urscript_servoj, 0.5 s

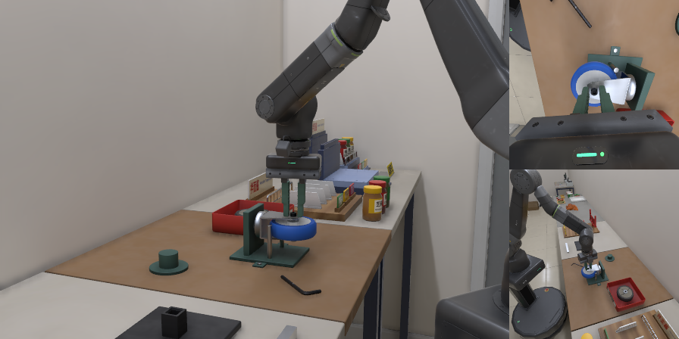R joints -24 42 85 0 52 63, 551 147 106, 0 0 -100, 64 77 0, 19. Torso joints 505. Base. Camera -367 689 375, 88 -43 -17, -44 -90 -1
servoj([-0.4169, 0.7326, 1.4919, 0.0028, 0.9125, 1.1052])
rq_move(212)
set_torso([0.505])
set_base([0.000, 0.000, 0.0000])

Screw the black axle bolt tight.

servoj([-0.4182, 0.7344, 1.4897, -0.0033, 0.9159, -0.0809])
